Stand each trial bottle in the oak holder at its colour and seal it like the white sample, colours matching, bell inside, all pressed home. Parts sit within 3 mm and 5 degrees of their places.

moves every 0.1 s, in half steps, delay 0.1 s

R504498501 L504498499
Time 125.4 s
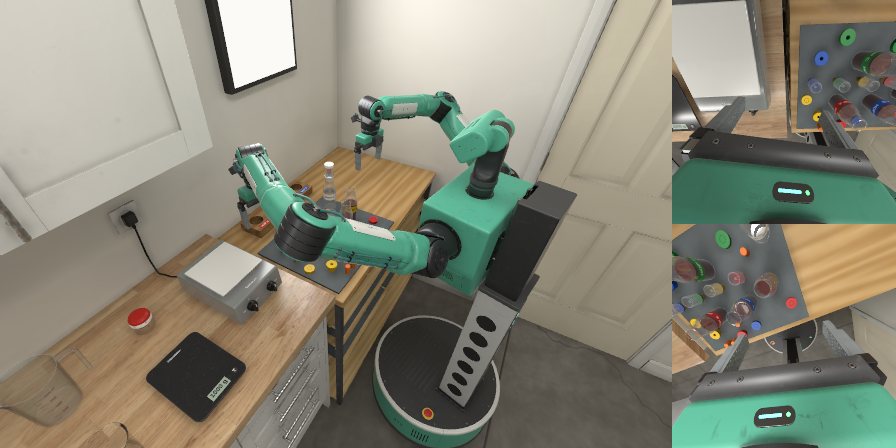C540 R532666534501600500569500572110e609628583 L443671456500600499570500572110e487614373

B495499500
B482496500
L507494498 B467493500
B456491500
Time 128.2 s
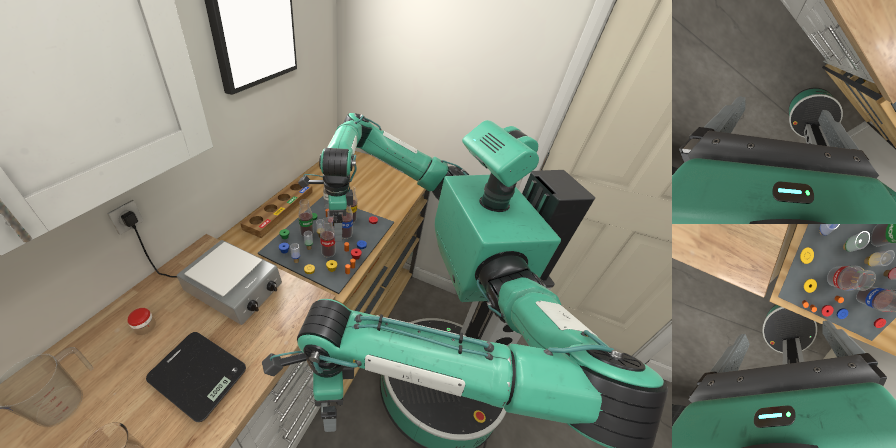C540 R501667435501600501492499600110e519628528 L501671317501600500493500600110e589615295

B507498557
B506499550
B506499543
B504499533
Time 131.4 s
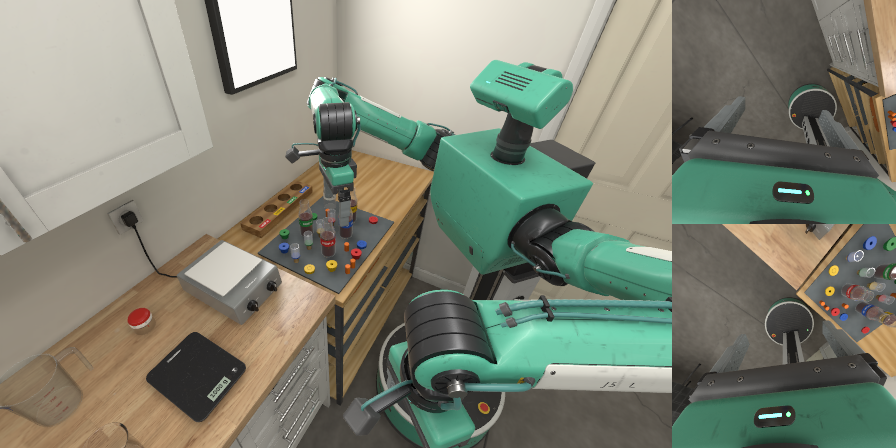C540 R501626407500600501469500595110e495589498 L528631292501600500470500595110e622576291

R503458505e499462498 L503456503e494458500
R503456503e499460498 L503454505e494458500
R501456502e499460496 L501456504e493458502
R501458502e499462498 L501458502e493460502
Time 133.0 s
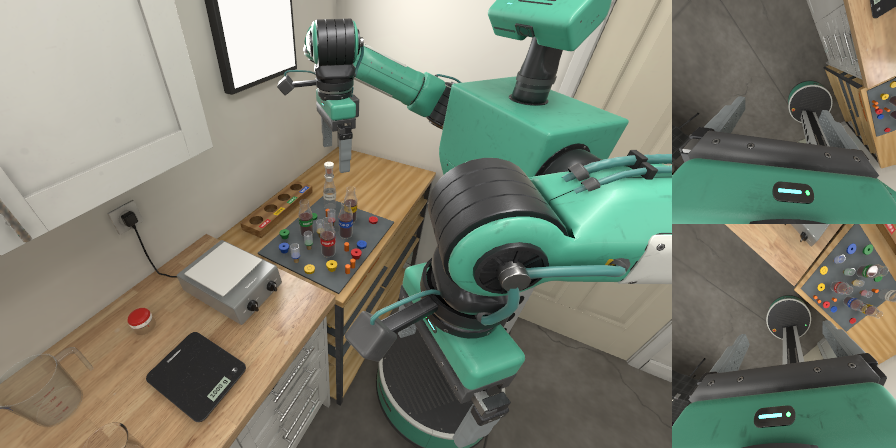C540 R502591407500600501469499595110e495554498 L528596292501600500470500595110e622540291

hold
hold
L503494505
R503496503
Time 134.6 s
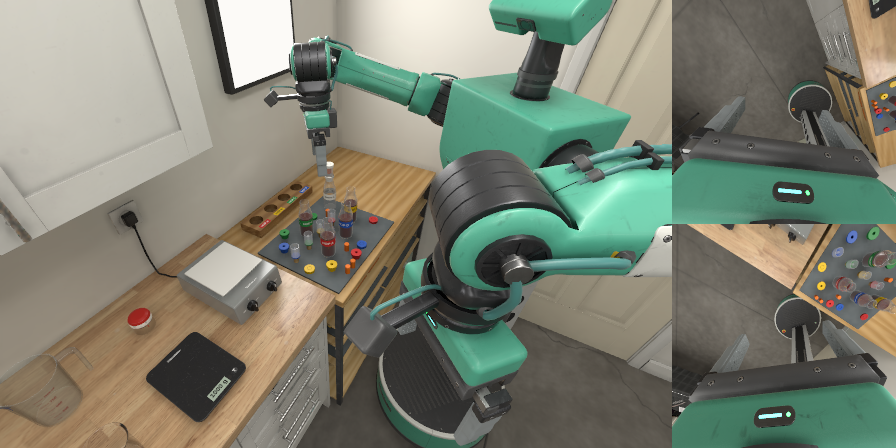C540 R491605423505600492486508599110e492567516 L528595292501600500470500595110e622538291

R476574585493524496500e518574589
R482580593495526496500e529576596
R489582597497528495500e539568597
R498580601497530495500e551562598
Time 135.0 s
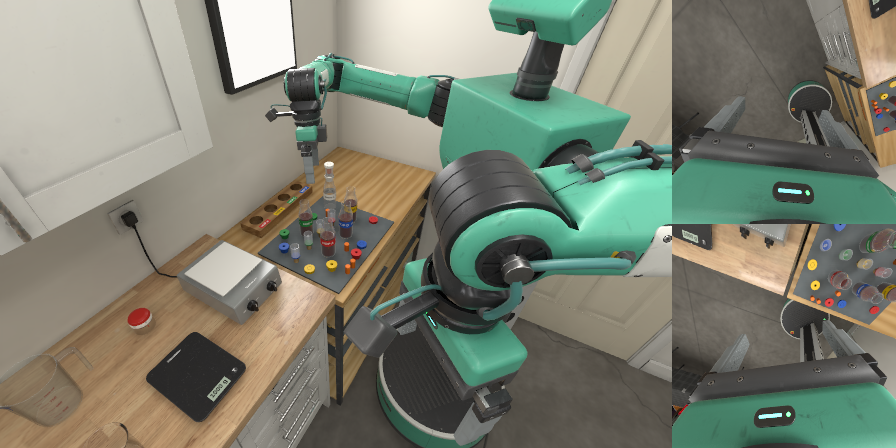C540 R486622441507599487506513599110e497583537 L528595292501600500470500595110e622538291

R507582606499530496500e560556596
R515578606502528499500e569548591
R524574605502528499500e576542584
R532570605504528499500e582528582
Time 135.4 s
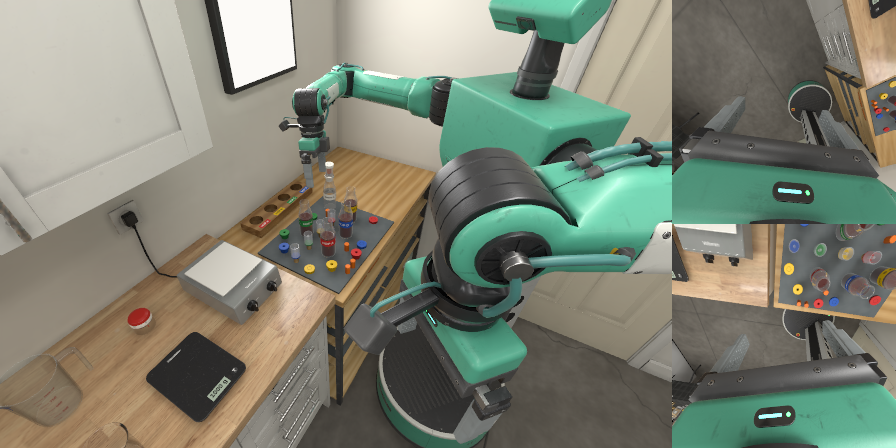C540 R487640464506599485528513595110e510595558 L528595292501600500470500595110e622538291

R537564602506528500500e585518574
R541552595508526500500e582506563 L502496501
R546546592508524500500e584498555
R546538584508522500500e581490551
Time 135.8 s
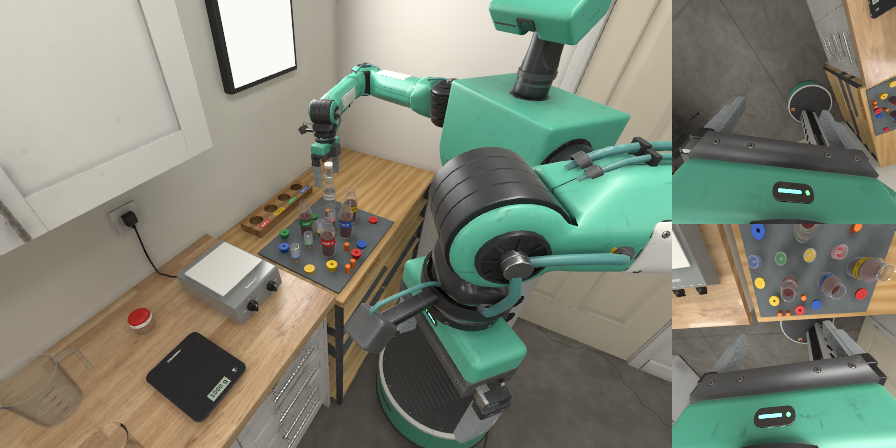C540 R497655488503599489549508587110e534598579 L528595292501600500470500595110e622538291

R547530576510518501500e572486540
R545524567510516501500
R543518560508514500500
R537512550508512500500
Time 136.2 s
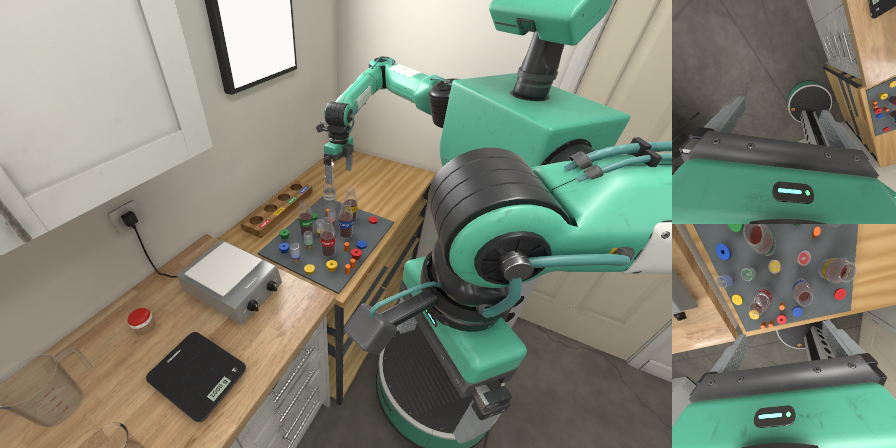C540 R505660501501600495559503581110e546596585 L528595292501600500470500595110e621538291

R533508539508510500500
R525506530506506502500
R519504522504504501500
R513500512
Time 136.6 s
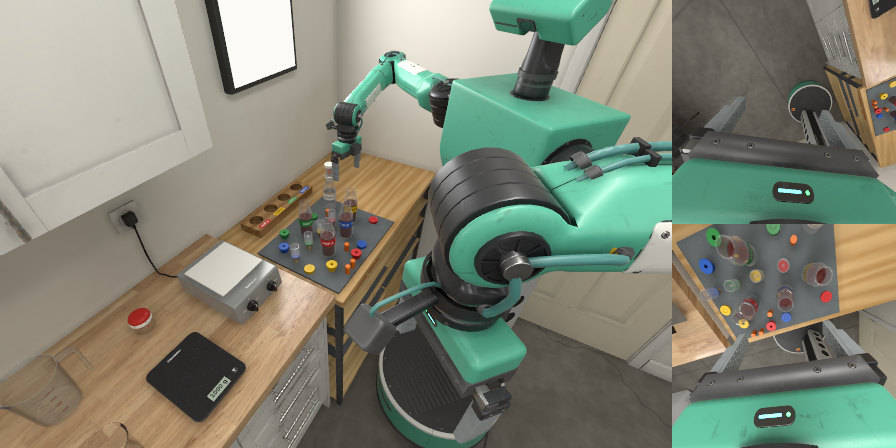C540 R511662510500600500564500577110e558591589 L528595292501600500470500595110e621538291

hold
hold
hold
hold
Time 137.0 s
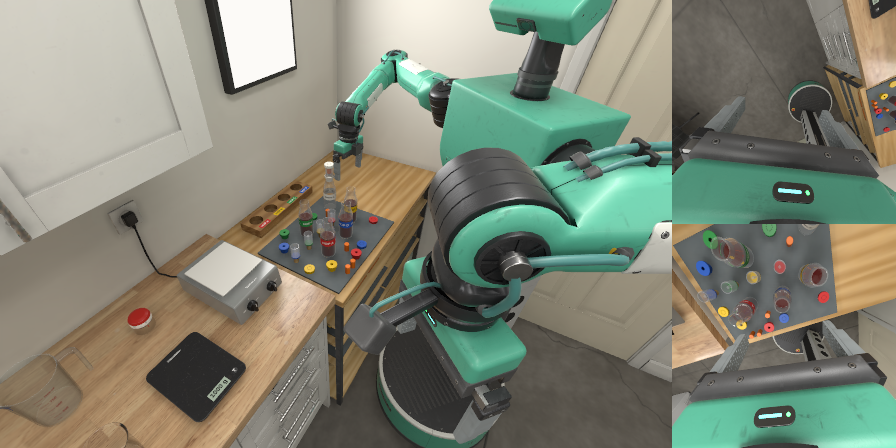C540 R512662510500600500564500577110e558591590 L528595292501600500470500595110e621538291

hold
R504498501
hold
hold
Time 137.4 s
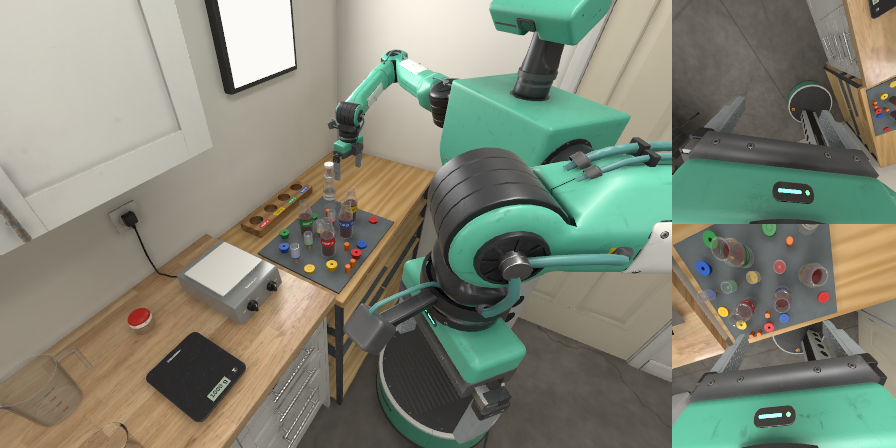C540 R512662510500600500564500577110e558591590 L528595292501600500470500595110e621538291

R502498501
hold
R502500501500502500460
R502512501500502500460
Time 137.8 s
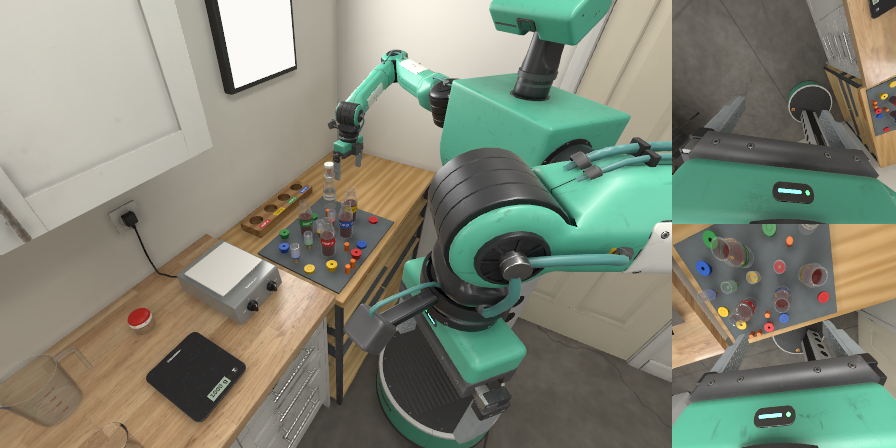C540 R512662510500600500565500576107e559591590 L528595292501600500470500595110e621538291

R502528501500500500460
R500554500500498500471
R500576500
R500586500
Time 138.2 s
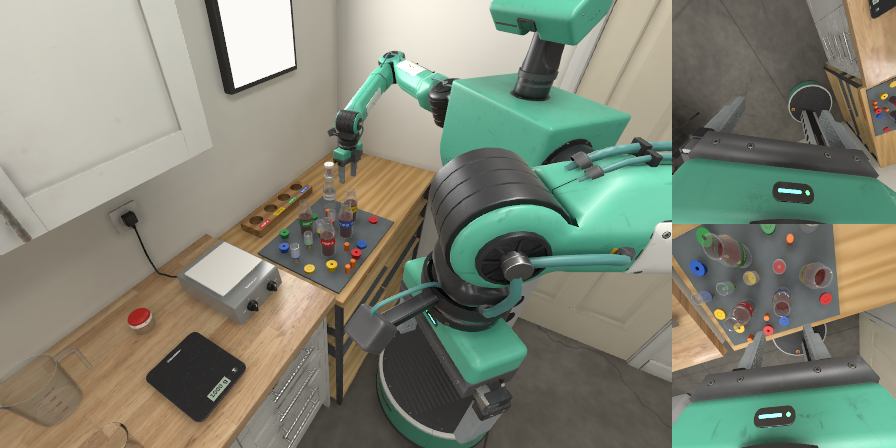C540 R512671510501600500564499577056e557592589 L528595292501600500470500595110e621538291

R500584500
R502564501
R502542501
R504522501
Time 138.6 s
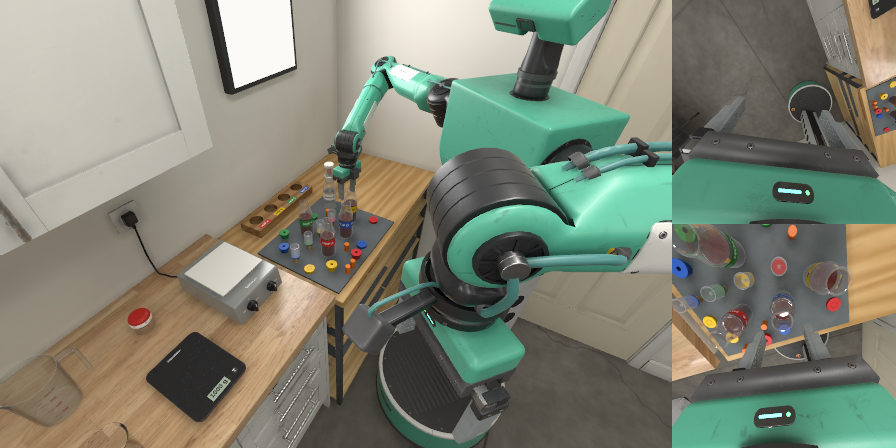C540 R511688510501600500564499577056e551596587 L528595292501600500470500595110e621538291

hold
hold
hold
R498514499
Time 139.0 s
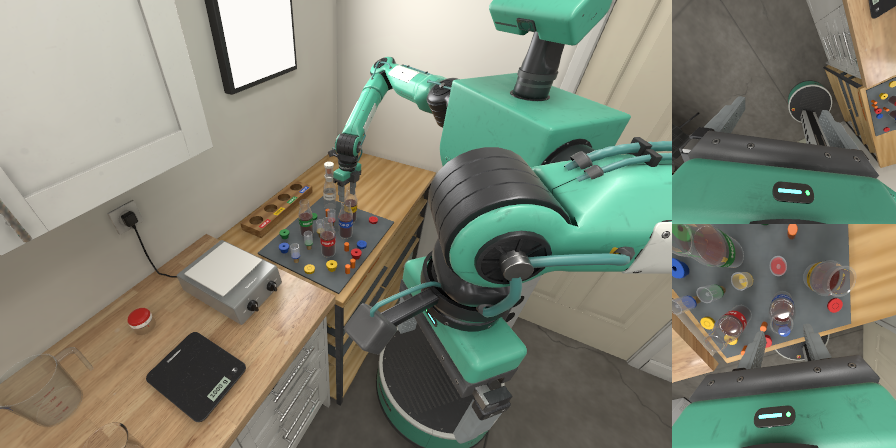C540 R512690510500600500564500577056e550597587 L528595292501600500470500595110e621538291

R494530498
R496540499
R500544500500498500500
R502538501
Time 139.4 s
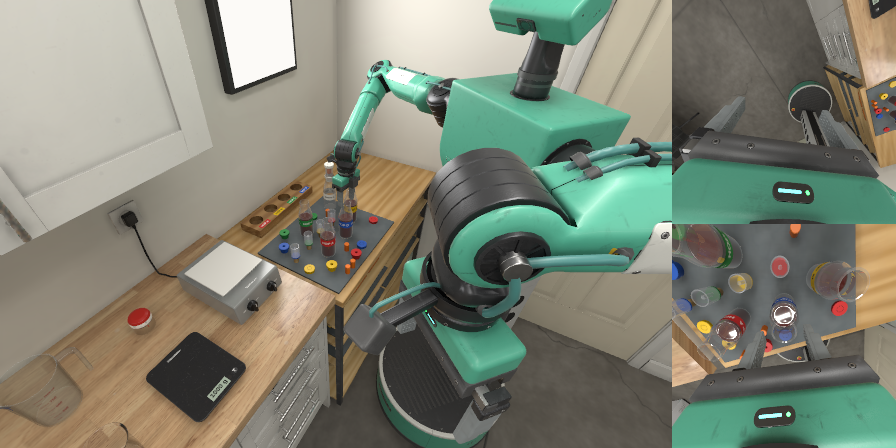C540 R510697510501600500564499577056e547599585 L528595292501600500470500595110e621538291

R502526501
R502512501
hold
hold
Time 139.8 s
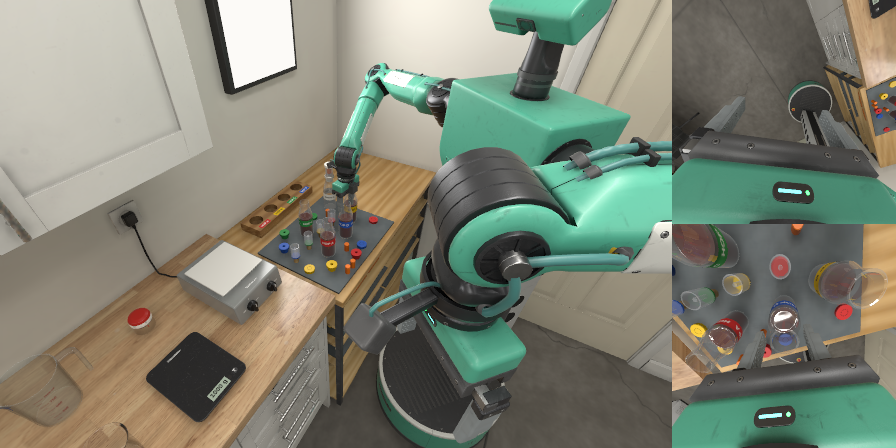C540 R510702510501600500563500577056e545602584 L528595292501600500470500595110e621538291

R502498501500500500460
R502498501500500500460
R502498501499500502460
R502498501499500502490
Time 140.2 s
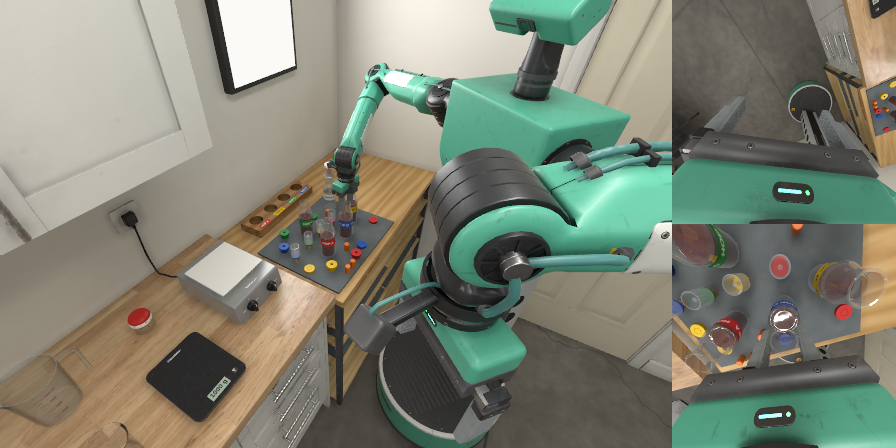C540 R511702510500600500563500577038e545602584 L528595292501600500470500595110e621538291

R502494501500500500490
R500476500500500500490
R500452500
R493428504
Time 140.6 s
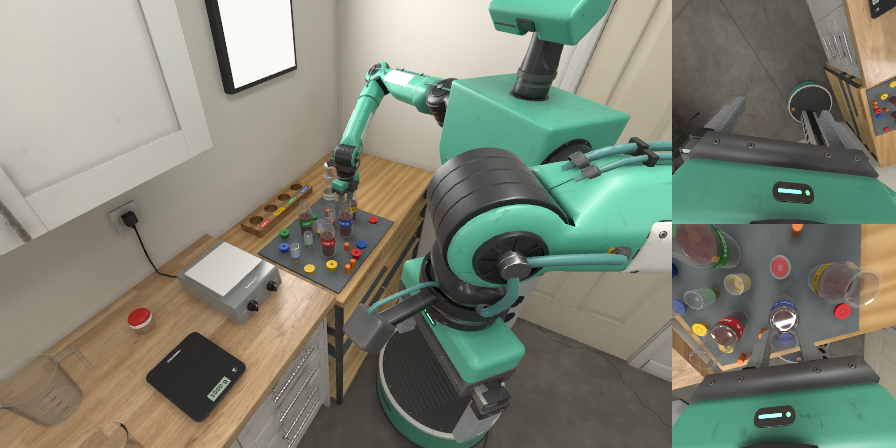C540 R510699510501600500563500577038e546601585 L528595292501600500470500595110e621538291

R482408511
R467402520
R452410530
R438424540
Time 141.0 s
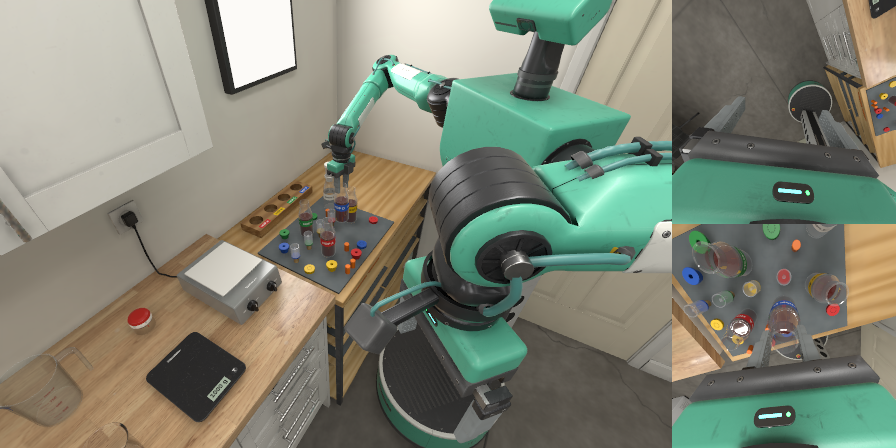C540 R503678514501600500563499577038e553594588 L528595292501600500470500595110e621538291

R432434549
R427448558
R427458564
R430466569
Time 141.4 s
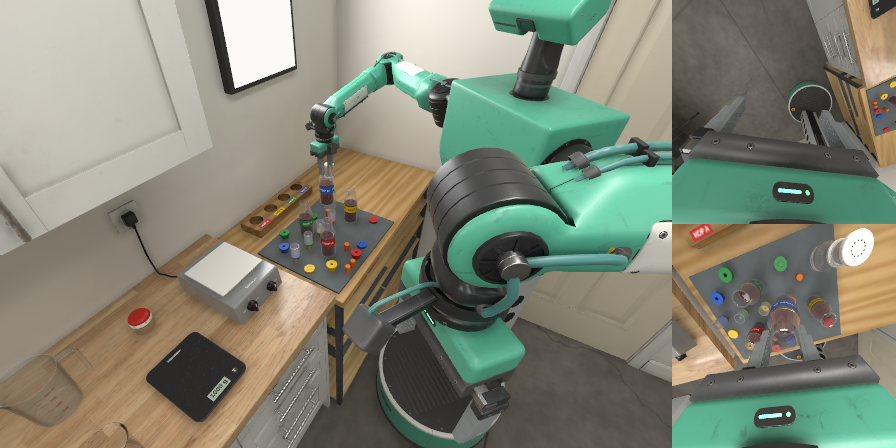C540 R489668525501600500563500577038e554592588 L528595292501600500470500595110e621538291

R433474572
R434482577
R437488582
R440494585
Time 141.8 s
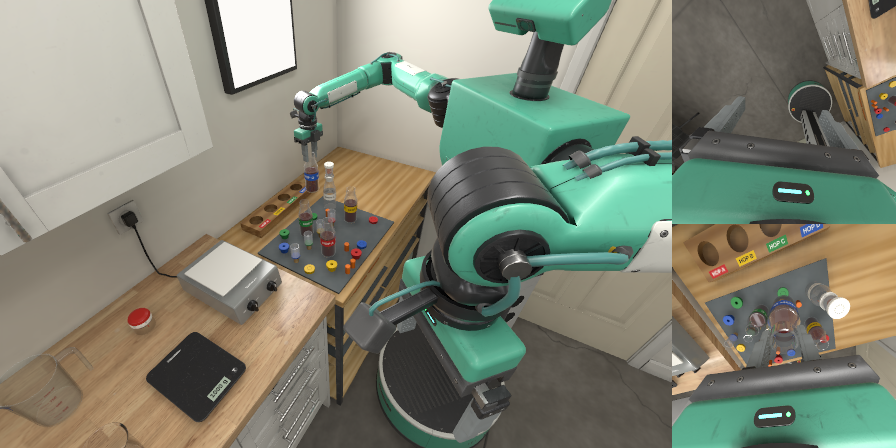C540 R472663544501600500563500577038e553593588 L528595292501600500470500595110e622538291

R446500586500502500500
R449506589
R453510591
R459518592
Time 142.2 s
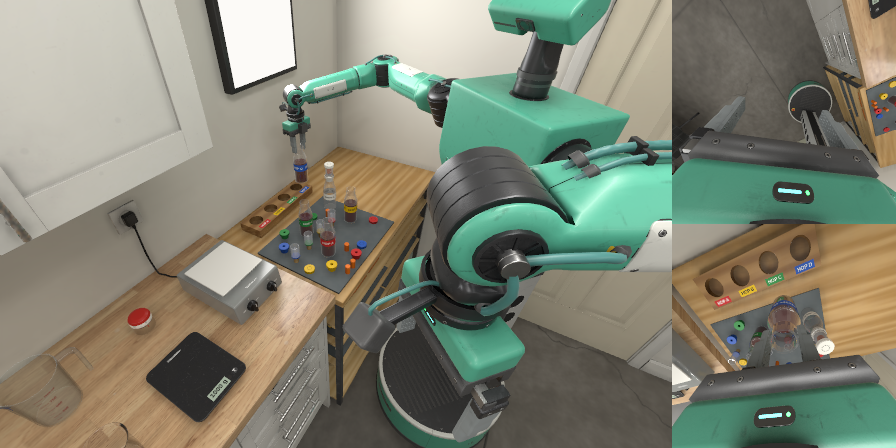C540 R461665561501600499564500577038e550594587 L528595292501600500470500595110e622538291

R465526592
R469536591
R476546585
R484560570
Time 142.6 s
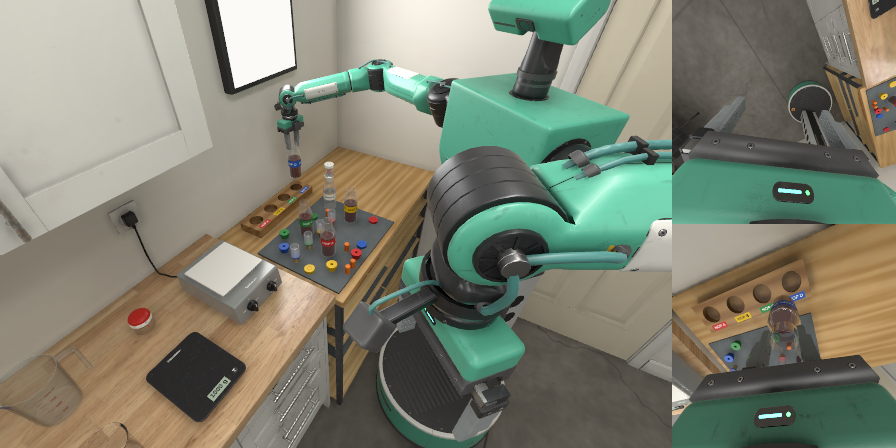C540 R452672581501600499564500577038e545598584 L528595292501600500470500595110e622538291

R493566554e468522482
R497558532e471518483
R501540511
R504518499
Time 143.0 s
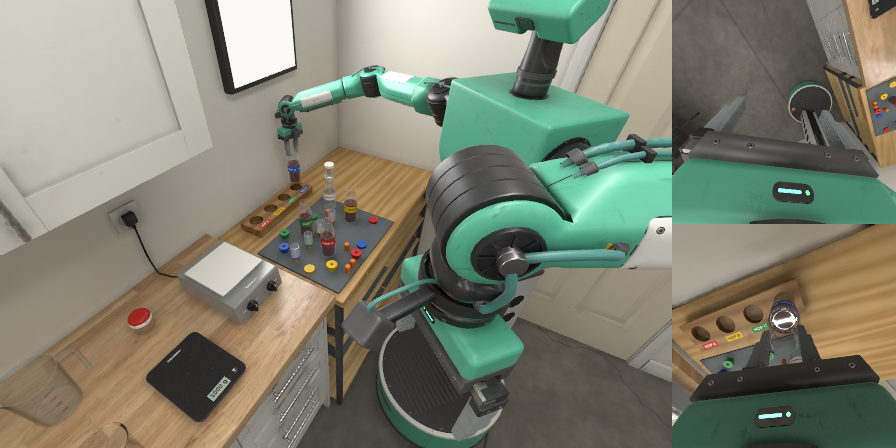C540 R450686591501600499564500577038e539602581 L528595292501600500470501595110e622538291

R505502497
hold
hold
hold
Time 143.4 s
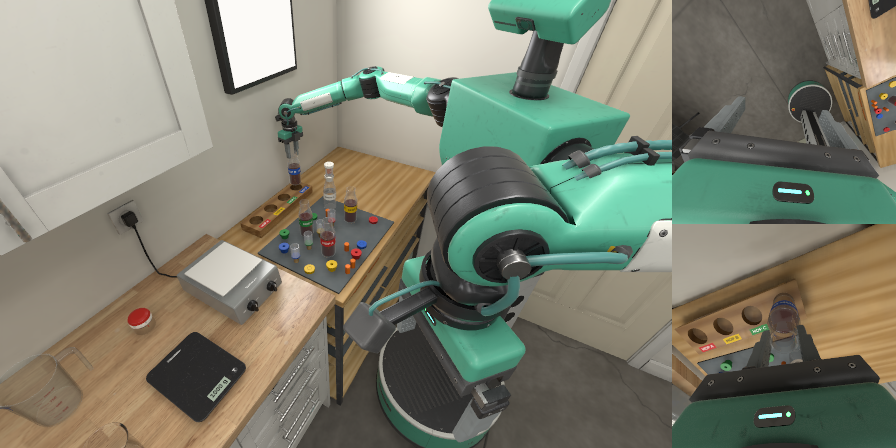C540 R450688591501600500564500577038e538603581 L528595292501600500470500595110e622538291

hold
hold
R503492497
hold
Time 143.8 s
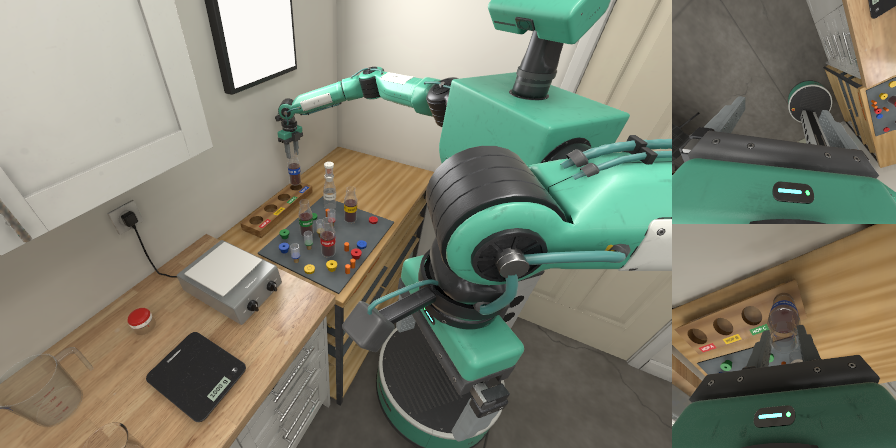C540 R450688591501600500564500577038e538603581 L528595292501600500470501595110e622538291

hold
hold
R502514499
R503530497
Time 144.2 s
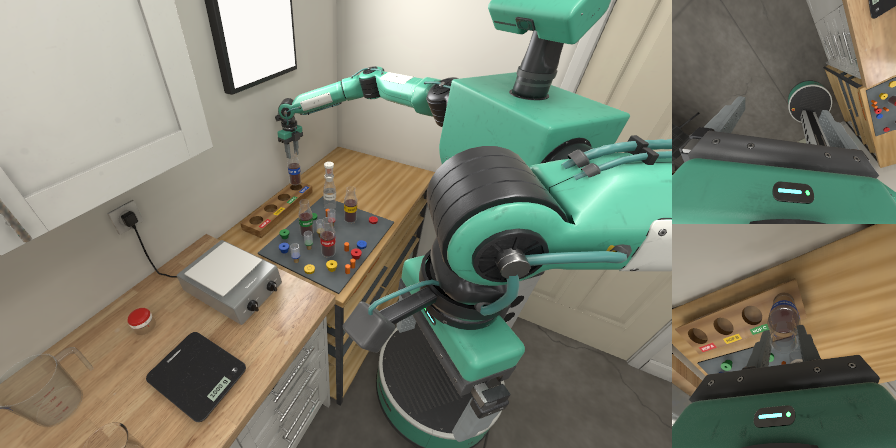C540 R450689591500600500564500577038e538604580 L528595292501600500470501595110e622538291

R503532497
R502524499
R505520497
R504516499
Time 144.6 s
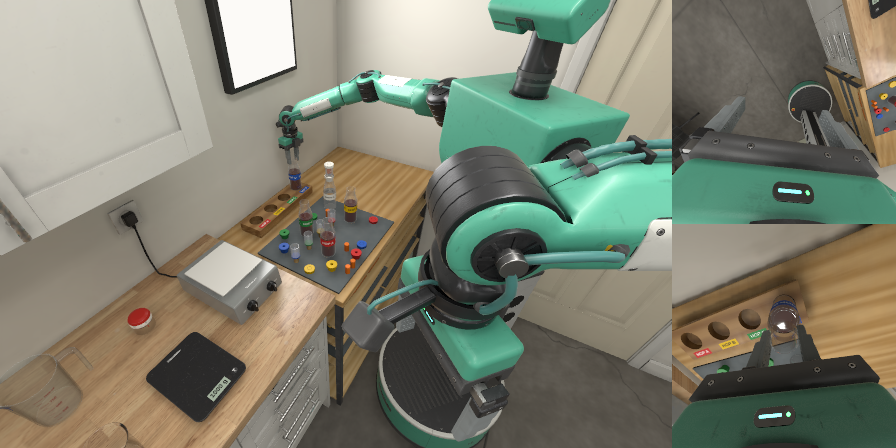C540 R450696591501600500564500577038e536606579 L528595292501600500470501595110e622538291

R502516499
R502516499
R503508497
hold
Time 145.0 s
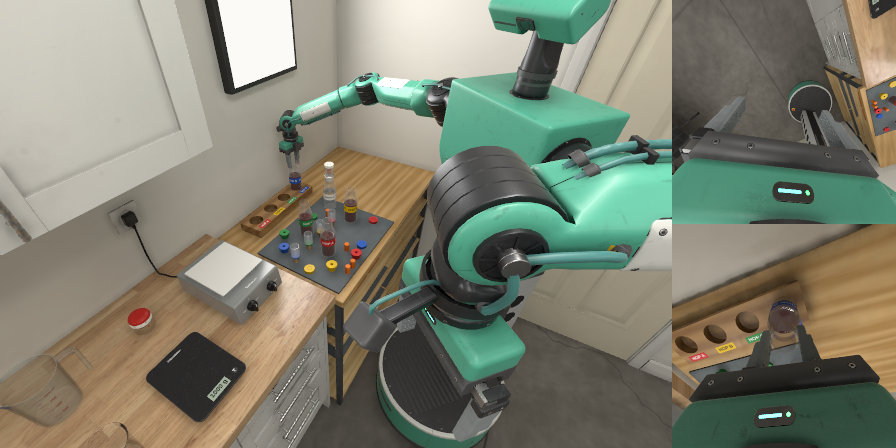C540 R450700591501600500564500577038e535608578 L528595292501600500470501595110e622538291

hold
R502500499500500500518
hold
R502498499
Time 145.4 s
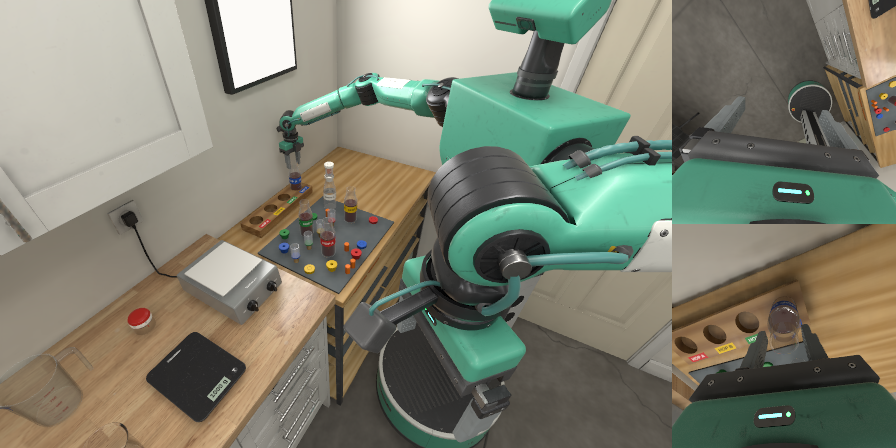C540 R450701591501600500564500577056e535608578 L528595292501600500470500595110e622538291

hold
R502492499
R504476499
R505456497
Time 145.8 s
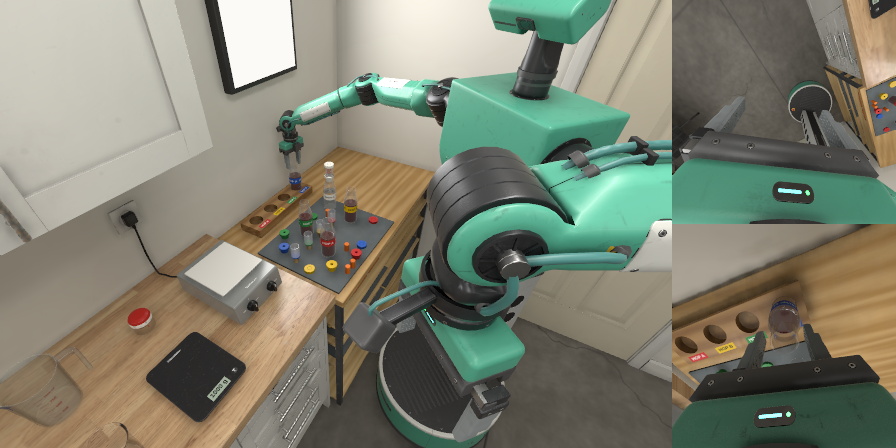C540 R450700591501600500564500577056e535608578 L528595292501600500470501595110e622538291

R507436481
R511426462
R518436437
R523452415
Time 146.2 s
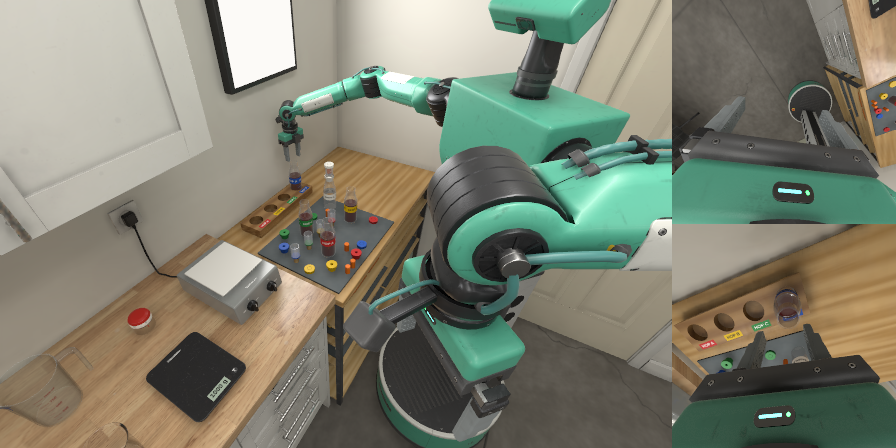C540 R451687586500600500564500577056e539603581 L528595292501600500470501595110e622538291

R523466405
R524476403
R527482400
R527486400
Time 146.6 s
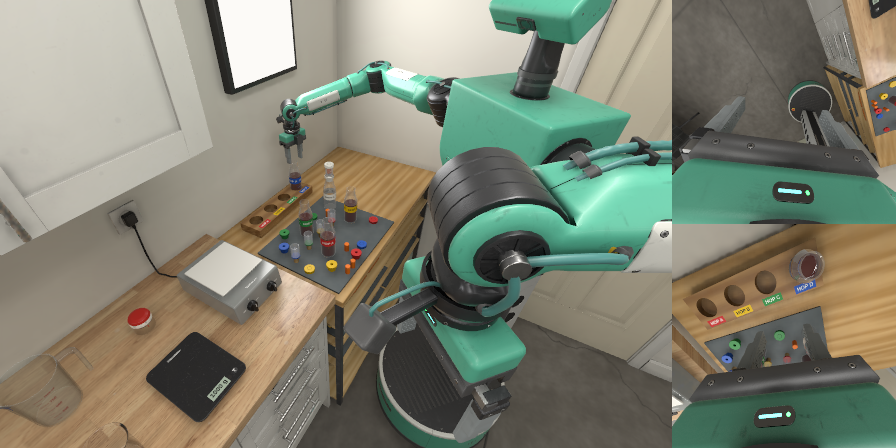C540 R457680562501600500564499577056e544599584 L528595292501600500470500595110e621538291

R527492400
R525496399
R525498401
R525502399500498500500
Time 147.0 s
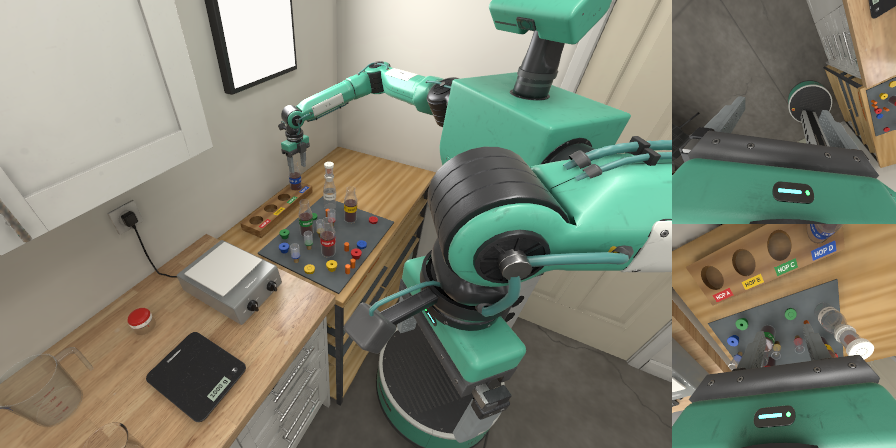C540 R462679543501600500564500577056e543599583 L528595292501600500470500595110e621538291

R527510400e468514482
R526516403
R521526412
R520538425
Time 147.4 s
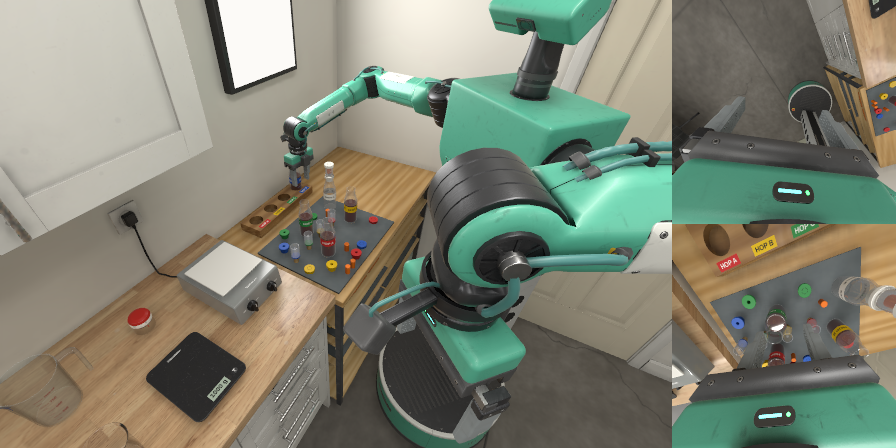C540 R467681522500600501563499577056e537602580 L528595292501600500470500595110e621538291

R514540450
R509534478
R506520495
hold
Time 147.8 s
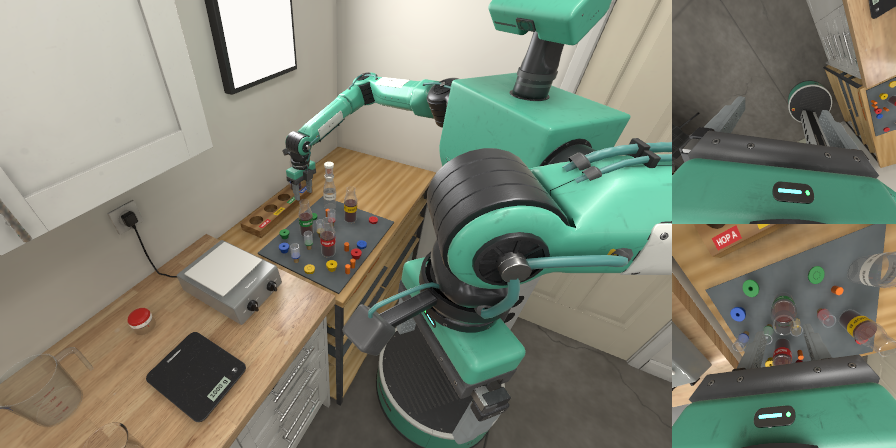C540 R469690512501600500563499577056e532607576 L528595292501600500470500595110e622538291

hold
hold
hold
hold
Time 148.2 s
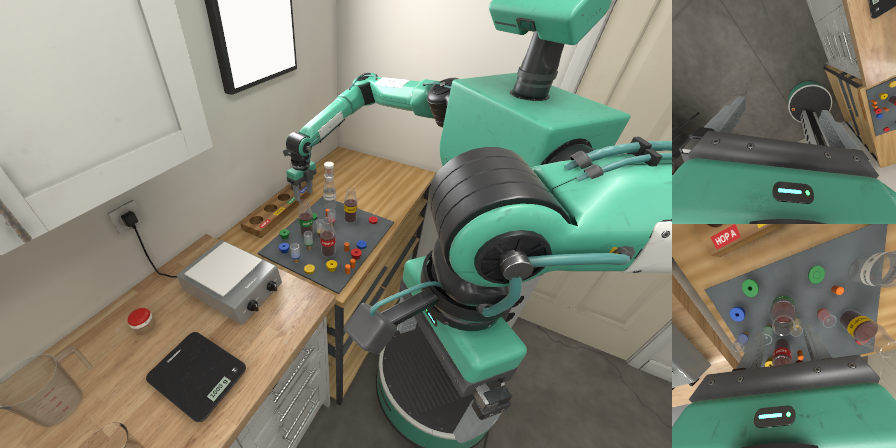C540 R469690513501600500563499577056e532608576 L528595292501600500470500595110e622538291

hold
R501498502
hold
hold
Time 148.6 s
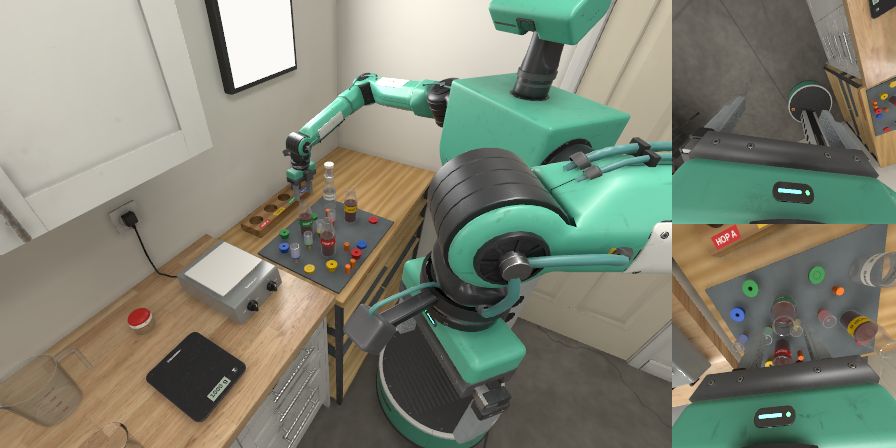C540 R469690513501600500563499577056e532608576 L528595292501600500470500595110e622538291

hold
R502514499
R502530499
R502542499
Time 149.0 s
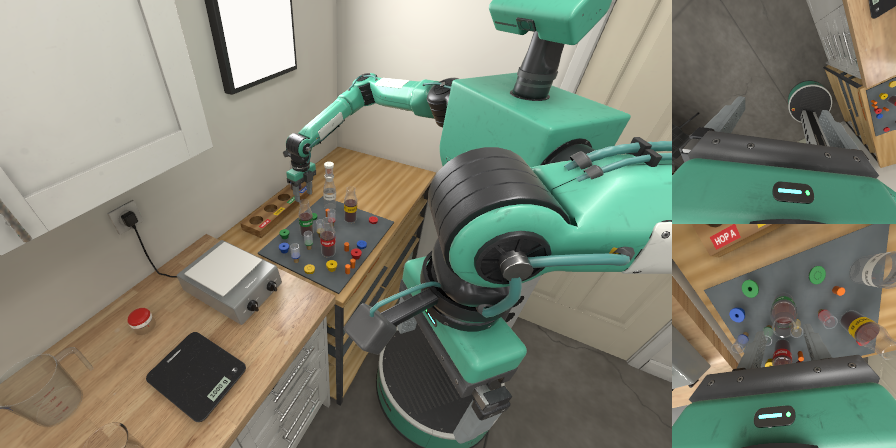C540 R469693512501600500563499577056e531609576 L528595292501600500470500595110e622538291

R502544501498500501500
R502538501
R504526501
R504514501
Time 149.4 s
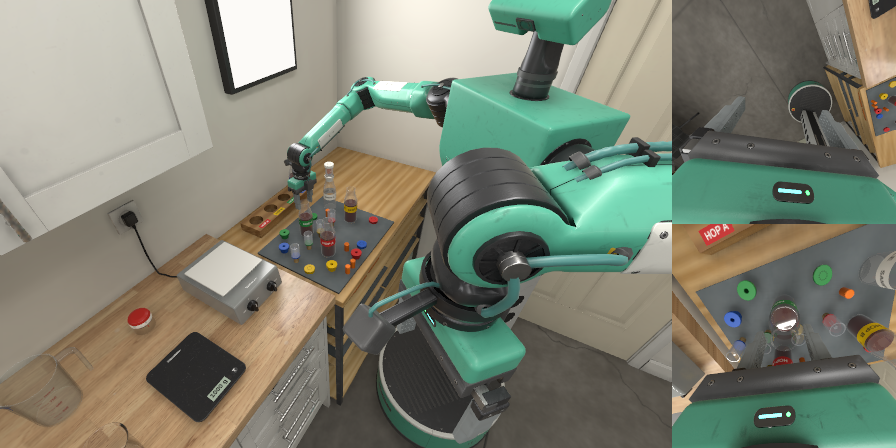C540 R469701513500600499563500577056e531611575 L528595292501600500470500595110e622538291

hold
R502498499
hold
hold
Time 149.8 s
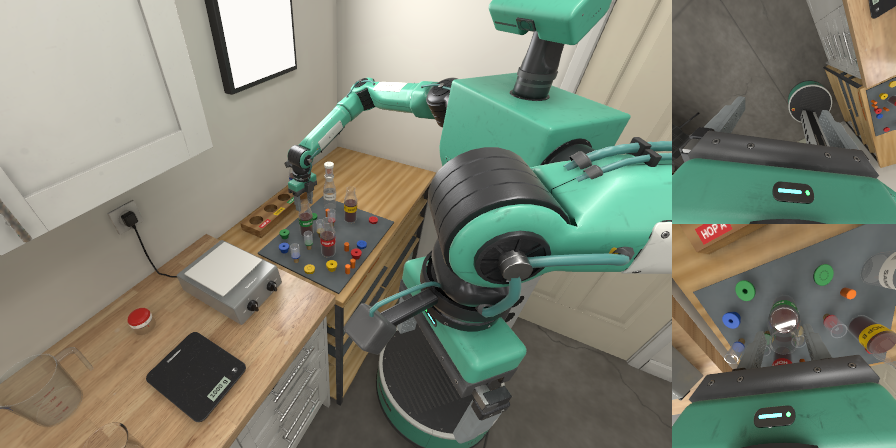C540 R469702512500600499563501577056e530612574 L528595292501600500470500595110e622538291

hold
R502498501500500500460
R502498501500500500460
R502498501500500500460
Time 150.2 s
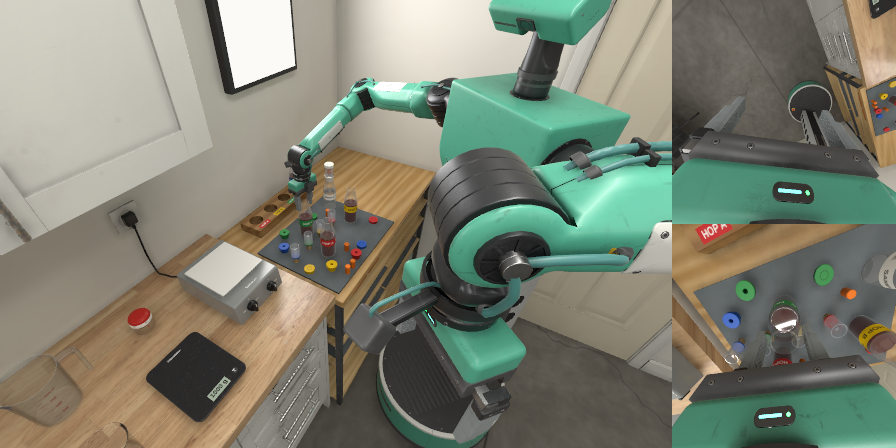C540 R469702512500600499563501577041e530612574 L528595292501600500470500595110e622538291

R502498501500500500490
R501486502500500500490
R499466504500500500490
R491444518
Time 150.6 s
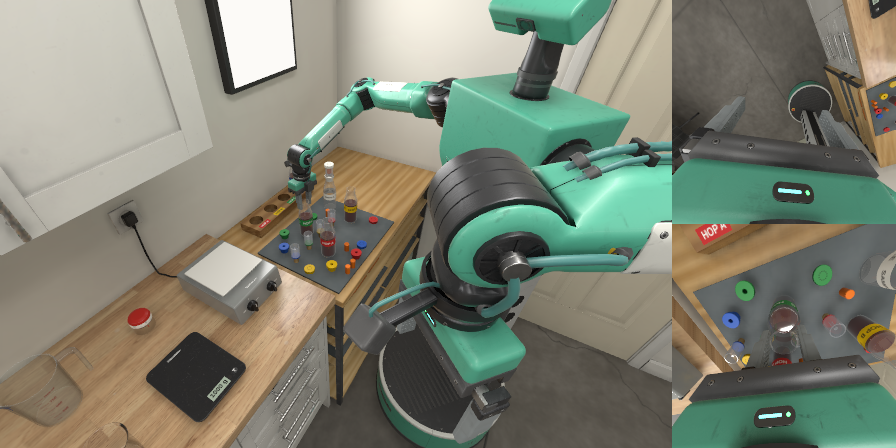C540 R469701513501600499563500577039e531612574 L528595292501600500470500595110e622538291

R480432540
R470430562
R461440578
R456454587
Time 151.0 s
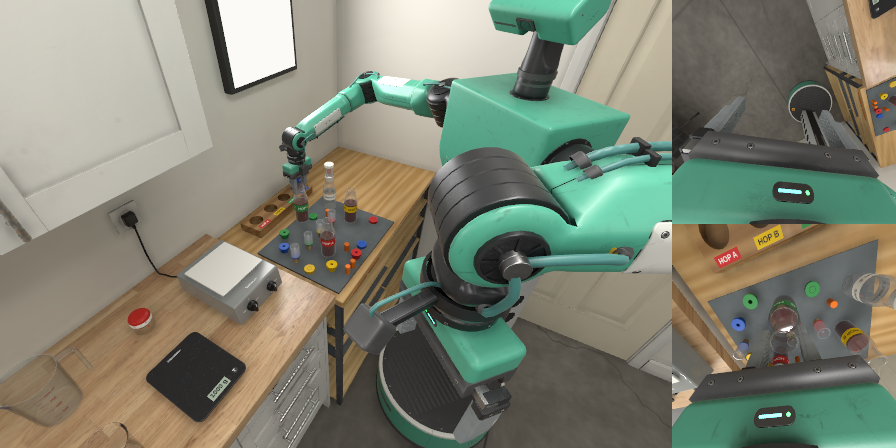C540 R462686525501600499563500577039e535605578 L528595292501600500470500595110e622538291

R454464589
R451470590
R451476592
R452482592
